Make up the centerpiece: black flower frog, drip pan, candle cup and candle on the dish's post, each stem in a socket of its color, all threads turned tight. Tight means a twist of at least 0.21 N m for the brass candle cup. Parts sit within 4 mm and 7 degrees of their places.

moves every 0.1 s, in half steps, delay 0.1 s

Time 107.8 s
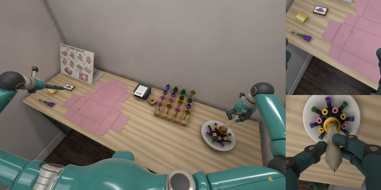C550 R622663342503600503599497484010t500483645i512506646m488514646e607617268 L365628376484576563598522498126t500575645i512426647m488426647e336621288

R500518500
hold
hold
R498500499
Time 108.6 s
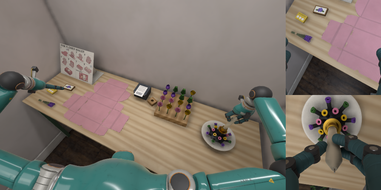C550 R622667342503600505599498484010t500483645i512506646m488514646e607617266 L365628376484576563598522498126t500575645i512426647m488426647e336621288

Rt500499500i500501500m500501500
Rt500498500i500502500m500502500
Rt500497500i500504500m500503500
Rt500496500i500505500m500504500
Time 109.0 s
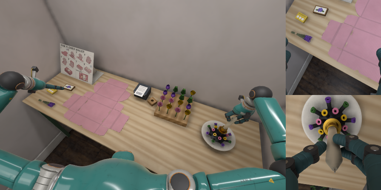C550 R622667342503600505599498484014t500481645i512508646m488516646e607617266 L365628376484576563598522498126t500575645i512426647m488426647e336621288

Rt500491500i500517500m500509500
Rt500494500m500507500
Rt500497500
hold
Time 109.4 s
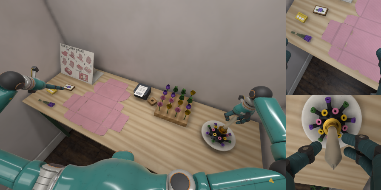C550 R622667342503600505599498484032t500474645i512522646m488524646e607617266 L365628376484576563598522498126t500575645i512426647m488426647e336621288

hold
hold
hold
R500486500t500492500i500508500m500508500
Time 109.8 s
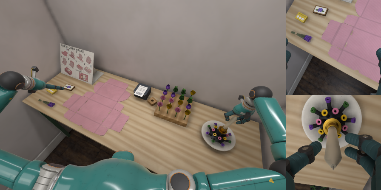C550 R622667342503600505599498484034t500474646i512525646m488525646e607617266 L365628376484576563598522498126t500575645i512426647m488426647e336621288

R500468500
R500440500
R496420502
R480428511500498500500
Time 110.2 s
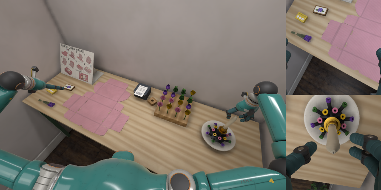C550 R622657342503600505599498484049t500466646i512532646m488532646e607617267 L365628376484576563598522498126t500575645i512426647m488426647e336621288

R460450523497494501500e492494536
R432470538497490501500
R409484551497488501500
R399500554497486501500
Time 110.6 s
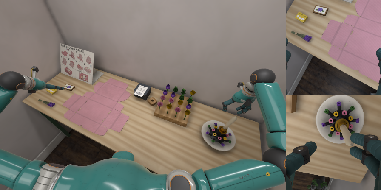C550 R611647348503600504599498489050t500466646i512533646m488533646e606616274 L365629376484576563597522498126t500575645i512426647m488426647e336621288

R401512556496486502500
R402524554496486502500
R405538553499486502500
R413552549499486502500
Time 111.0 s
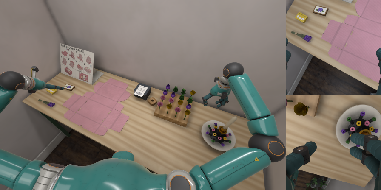C550 R590651360502600501600498500050t500466646i512533646m488533646e602618288 L365628376484576563597522498126t500575645i512426647m488426647e336621288

R418562545498486503500
R430572539498488503500
R445572530499492502500e487522533
R468554519500494500500
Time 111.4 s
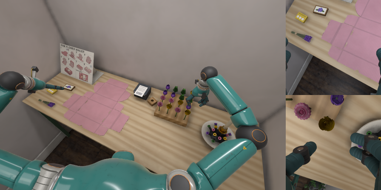C550 R573665369500600500600500509050t500466646i512533646m488533646e598623299 L365628376484576563597522498126t500575645i512426647m488426647e336621288

R485530507
R497514501
hold
hold
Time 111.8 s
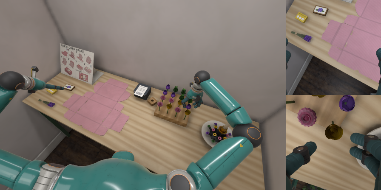C550 R570671370500600500599500511050t500466646i512533646m488533646e598625302 L365628376484576563598522498126t500575645i512426647m488426647e336621288

hold
R500508500t500504500i500497500m500497500
R500520500t500507499i500495500m500496500
R498530499t500503500i500497500m500497500
R498536499499500502500t500507498i500494499m500494499
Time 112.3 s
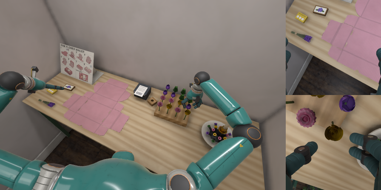C550 R570673370500600500599500511045t500469645i512531646m488531646e598626301 L365628376484576563598522498126t500575645i512426647m488426647e336621288

R498542499t500499500i500500501m500499500
R500544500i500501500m500501500
R500544500
R500540500i500501500
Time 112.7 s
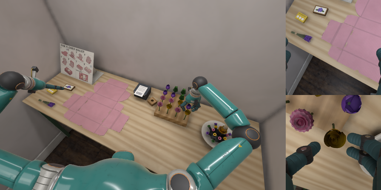C550 R570682370500600499599501511040t500471645i512529647m488528646e599629301 L365628376484576563598522498126t500575645i512426647m488426647e336621288

R500534500
R500524500
R500514500
hold
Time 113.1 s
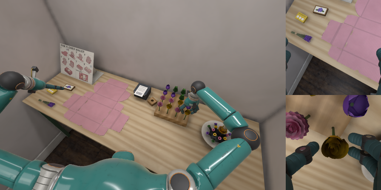C550 R570689370499600500599501511043t500470645i512530647m488529646e599632301 L365628376484576563598522498126t500575645i512426647m488426647e336621288

hold
hold
Rt500504500i500495500m500496500
hold
Rt500504500i500495500m500496500
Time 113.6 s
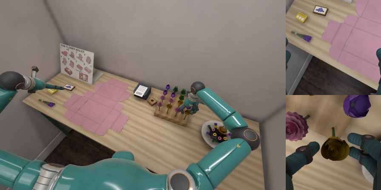C550 R570689370500600500599501511039t500472645i512527647m488528646e599632301 L365628376484576563598522498126t500575645i512426647m488426647e336621288

Rt500504500i500495500m500496500
Rt500504500i500495500m500496500
Rt500504500i500495500m500496500
Rt500501500i500499500m500500501
Rt500503499i500498499m500499500
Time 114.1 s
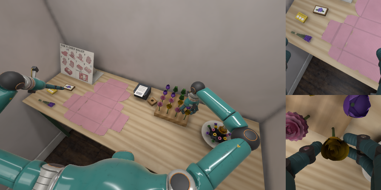C550 R570689370500600500599501511030t500475645i512522647m488524647e599632301 L365628376484576563598522498126t500575645i512426647m488426647e336621288

R500492500
R500480500t500504499i500496499m500497499
R500454500
R498426499m500497499
R508410498497504498500e489462505
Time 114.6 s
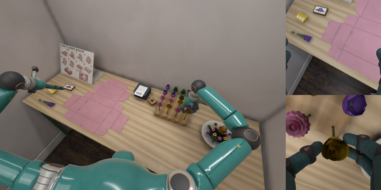C550 R570682370500600500599500511029t500476645i512522647m488523646e599629301 L365628376484576563598522498126t500575645i512426647m488426647e336621288

R524408500491512496500
R546418500485520494500
R566438499481528492500e479472524
R582458501479534488500e474462523
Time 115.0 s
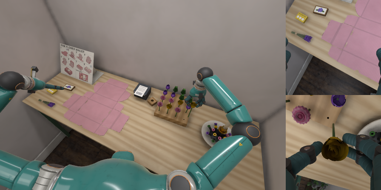C550 R575666370502600494600498503029t500477645i512521647m488523646e596623303 L365628376484576563598522498126t500575645i512426647m488426647e336620287

R590480499477534484500e469464527
R593498499478534482500e466474535
R596518498478534482500e463490540
R592532498481532482500e464512545
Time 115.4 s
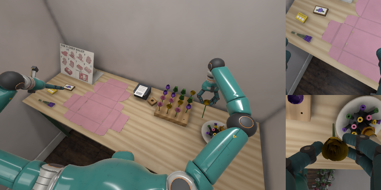C550 R594660369508597476597487479028t500477645i512521647m488523646e590616309 L365628376484576563598522498126t500575645i512426647m488426647e336621287

R581538495485526483500e469524544
R559536492487518486500e474528531
R532526493
R511512498498502496500
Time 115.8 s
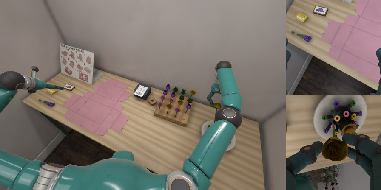C550 R611667368512592463589473463028t500477645i512521647m488523646e583620318 L365629376484576563597522498126t500575645i512426647m488426647e336621288

hold
hold
hold
hold
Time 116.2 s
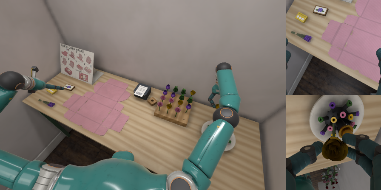C550 R613669367514591462588471462028t500477645i512521647m488523646e582621319 L365628376484576563598522498126t500575645i512426647m488426647e336621287

hold
R501506498
R502512497
R505518496501500498500
R507520497
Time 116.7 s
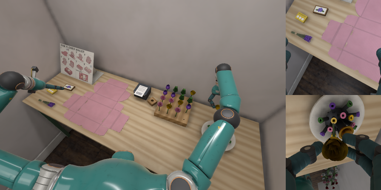C550 R613670367514591462588471462028t500477645i512521647m488523646e583622318 L365628376484576563598522498126t500575645i512426647m488426647e336621287

R506522495
R503522495
R502518494
R502512494
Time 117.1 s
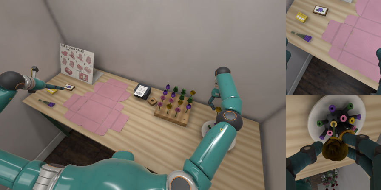C550 R614675366514591462588471462028t500477645i512521647m488523646e586623316 L365628376484576563598522498126t500575645i512426647m488426647e336621288

R502506497
hold
hold
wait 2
R499508497
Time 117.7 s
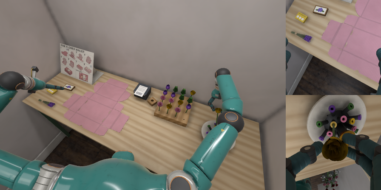C550 R614676365514591462588471462028t500477645i512521647m488523646e587624315 L365628376484576563598522498126t500575645i512426647m488426647e336621288

R502514494
R503518492
R504520491
R504520491
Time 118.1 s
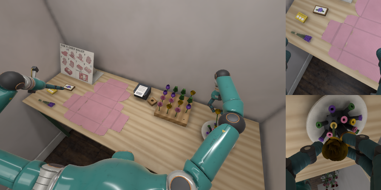C550 R615679364514591462588471462028t500477645i512521647m488523646e588625314 L365628376484576563598522498126t500575645i512426647m488426647e336621288

R503516492
hold
R500502500
hold
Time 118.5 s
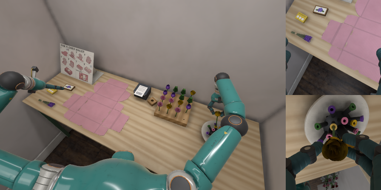C550 R615682363514591462588471462028t500477645i512521647m488523646e590626312 L365628376484576563598522498126t500575645i512426647m488426647e336621288

hold
R500498500t500502500i500499500
Rt500501500m500499500
Rt500499500i500501500m500501500
R499496502t500498500i500502500m500502500
R498486506t500496500i500504500m500504500
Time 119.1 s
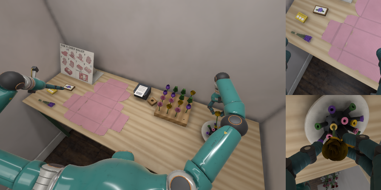C550 R615682363514591462588471462029t500476645i512521647m488523646e590626312 L365628376484576563598522498126t500575645i512426647m488426647e336621287

R495470514t500495500i500505500m500505500
R487450523500496500500t500492500i500510500m500508500
R476438532502492504500t500493500
R448446540508482510500
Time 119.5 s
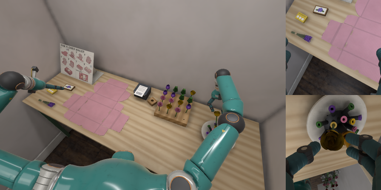C550 R614676366514591462588471463040t500471645i512527647m488528646e587624315 L365628376484576563597522498126t500575645i512426647m488426647e336621287

R423464544511472515500m500502500
R410480542514462519500e496476499
R404490543517456521500
R403496542518454520500
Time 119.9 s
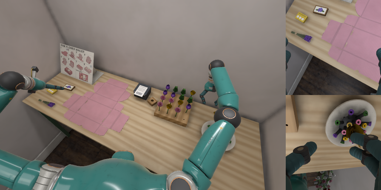C550 R596667376511596474597485483049t500466645i512533647m488532646e583618317 L365629376484576563597522498126t500575645i512426647m488426647e336621288

R401502541519454518500
R401506541520454516500
R402510540520456514500
R412518536516462511500
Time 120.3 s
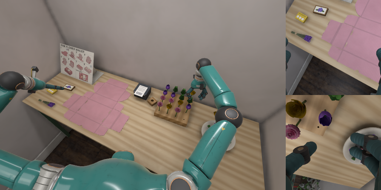C550 R578667384505599488599496512050t500466645i512533647m488532646e583618317 L365628376484576563598522498126t500575645i512426647m488426647e336621288

R425524531513470509500e489506512
R456522518509482504500
R483514508505492503500
R499506502
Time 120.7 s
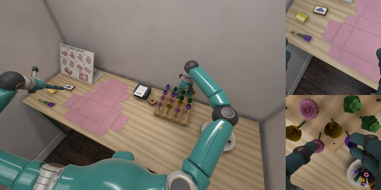C550 R562671391501600499594499534050t500466645i512533647m488532646e581620319 L365629376484576563598522498126t500575645i512426647m488426647e336621288

hold
hold
hold
R500510500t500503500i500497500m500498500
R501520498501500498500t500511498i500491498m500492499
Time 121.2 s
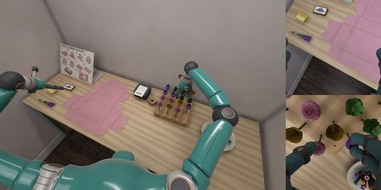C550 R561672391500600499594500535050t500466645i512533647m488532646e581620319 L365628376484576563598522498126t500575645i512426647m488426647e336621288

R501528498t500504499i500496499m500497500
R503532499t500513497i500490498m500490498
R502538501t500496501i500502501m500502501
R500542500
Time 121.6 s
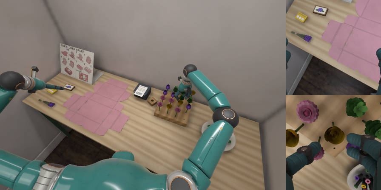C550 R562678391501600500594499535035t500474644i512526646m488527646e583622319 L365628376484576563598522498126t500575645i512426647m488426647e336621288

R500540500t500493502
R500538500m500502500
R500530500
R500522500
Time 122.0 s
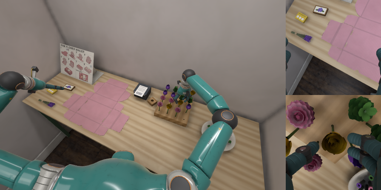C550 R562686391501600500594499535042t500470645i512529647m488529647e583626319 L365628376484576563598522498126t500575645i512426647m488426647e336621288

R500512500
hold
R500500500
hold
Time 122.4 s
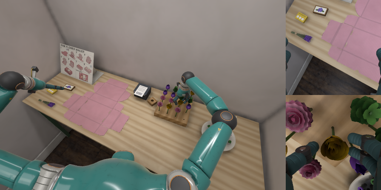C550 R562689391501600500594499535043t500470646i512529647m488530646e584628319 L365628376484576563598522498126t500575645i512426647m488426647e336621288

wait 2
Rt500505500i500495500m500495500
hold
Rt500505500i500495500m500495500
Rt500505500i500495500m500495500
Rt500505500i500495500m500495500
Rt500501500i500495500m500495500
Rt500503499i500498499m500499499
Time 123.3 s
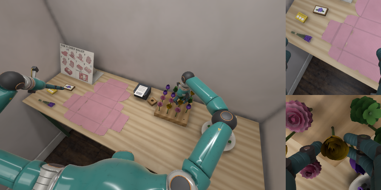C550 R562689391501600500594499535030t500476646i512523647m488523647e584628319 L365628376484576563598522498126t500575645i512426647m488426647e336621288

Rt500504498m500499499
R500492500t500506498i500498499m500498499
R500478500t500505499
R500452500i500496499
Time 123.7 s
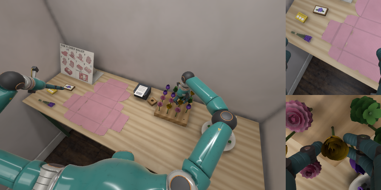C550 R562689391501600500594499535029t500477645i512522647m488523646e584628319 L365628376484576563598522498126t500575645i512426647m488426647e336621288

R500422500e492462497
R506414487502502501500e504456483
R519432465504506501500
R534456436508510503500
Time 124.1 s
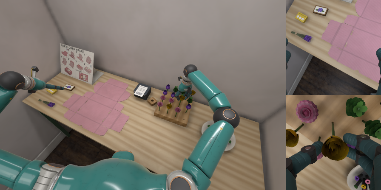C550 R562675390500600501594499535028t500478645i512522646m488523646e583621318 L365628376484576563598522498126t500575645i512426647m488426647e336621288

R547470411509514504500
R554480397510516507500
R558488392510518507500
R557492393510518507500
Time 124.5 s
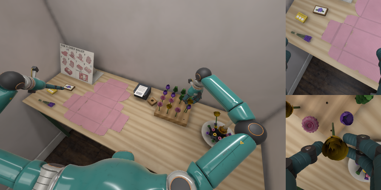C550 R572667373498600508597500526027t500478645i512522646m488522646e598617298 L365628376484576563598522498126t500575645i512426647m488426647e336621288

R558494394513518506500
R562496397512518508500
R568498398512518508500
R573498402512518511500
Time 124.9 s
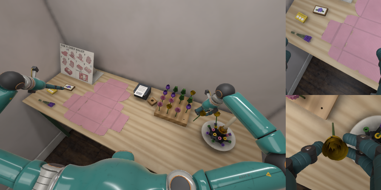C550 R584666350495598517599503512027t500478645i512522646m488522646e607615268 L365628376484576563598522498126t500575645i512426647m488426647e336621288

R577500405512520511500
R580502412512518511500e478504383
R586502418510518510500e478512402
R594504427510516510500
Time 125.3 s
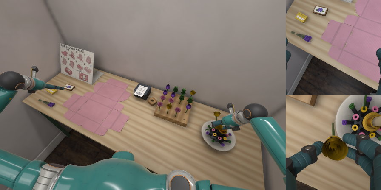C550 R603666328490595529599511498027t500478645i512522646m488522646e603615234 L365628376484576563598522498126t500575645i512426647m488426647e336621288

R600508436509516508500
R601514448509514508500
R593518467507512507500
R569518484504508505500
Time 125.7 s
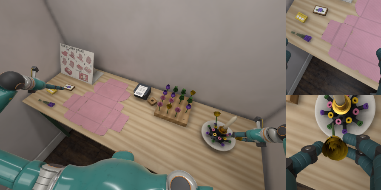C550 R621667317488592536598518489027t500478645i512522646m488522646e600616227 L365628376484576563598522498126t500575645i512426647m488426647e336621288

R534514497501504503500
R509508501
R502502501501502498500
hold
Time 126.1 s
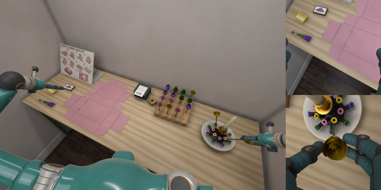C550 R631670315486591538597521485027t500478645i512522646m488522646e601617228 L365628376484576563598522498126t500575645i512426647m488426647e336621288

R500500500
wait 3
R499500502
hold
hold
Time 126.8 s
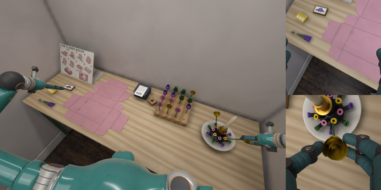C550 R631670315487591539597520484027t500478645i512521646m488522646e601617228 L365628376484576563598522498126t500575645i512426647m488426647e336621288

hold
R499504504
R499510509498500499500
R499518512497500498500e506506509
R498520513
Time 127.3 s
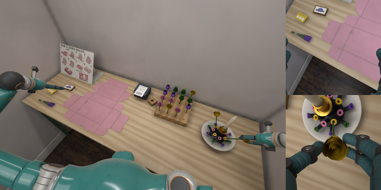C550 R631672316488592538597519484027t500478645i512521646m488522646e601617228 L365628376484576563598522498126t500575645i512426647m488426647e336621288

R498518511
R497516508
hold
hold
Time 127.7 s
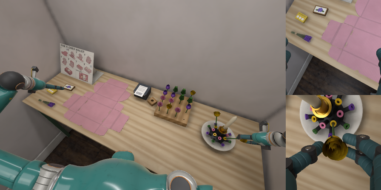C550 R630675318488592537597519484027t500478645i512521646m488522646e602618230 L365628376484576563598522498126t500575645i512426647m488426647e336621287

R500500500
hold
R500502500
R501506503
R498512506
R497518508
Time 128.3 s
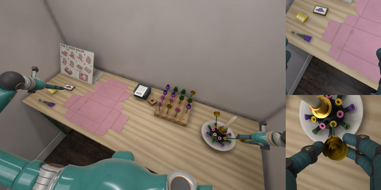C550 R630677319488592537597519484027t500478645i512521646m488522646e602617231 L365628376484576563598522498126t500575645i512426647m488426647e336621287

R497520508
R499518509
R498516506
R499510504
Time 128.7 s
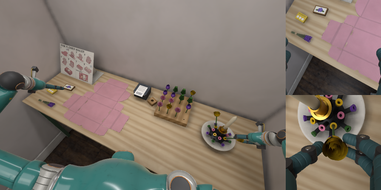C550 R630680321488592537597519484027t500478645i512521646m488522646e603617232 L365628376484576563598522498126t500575645i512426647m488426647e336621287

hold
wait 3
Rt500501500i500499500m500499500
R501498498t500501500i500499500m500499500
Rt500498500i500502500m500502500
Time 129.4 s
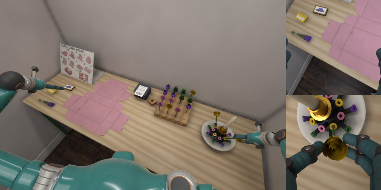C550 R630681321488592537597519484027t500478646i512522646m488522646e603617233 L365628376484576563598522498126t500575645i512426647m488426647e336621287

R499496497t500497500i500503500m500503500
R501486496t500496500i500504500m500505500
R502472489t500492500i500508500m500508500
R502452480501500498500t500492500i500508500m500508500
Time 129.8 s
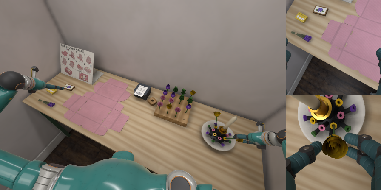C550 R630679320488592537597519484034t500474646i512525647m488526646e603617232 L365628376484576563598522498126t500575645i512426647m488426647e336621287

R494440474503498499500m500505500
R463452484509492501500m500502500
R431470501514488500500e482514459
R410486525520484499500e486520464
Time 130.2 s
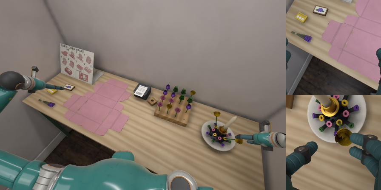C550 R625668316487590541597519489048t500467646i512532647m488532646e600617226 L365628376484576563598522498126t500575645i512426647m488426647e336621287

R402496544524482500500
R410502560529480500500
R420510571530480499500
R429512582531480497500
